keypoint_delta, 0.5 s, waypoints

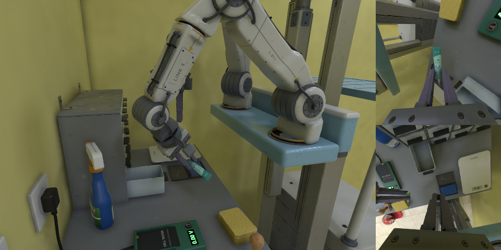R -27 218 750, 0 100 0, 10 0 99, 8. L 10 318 615, 38 77 52, -61 63 -49, 17. Camera 461, 0 31 95, 100 -1 0

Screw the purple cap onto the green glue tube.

R486451423511501508493501492 L472483471486462558497476525
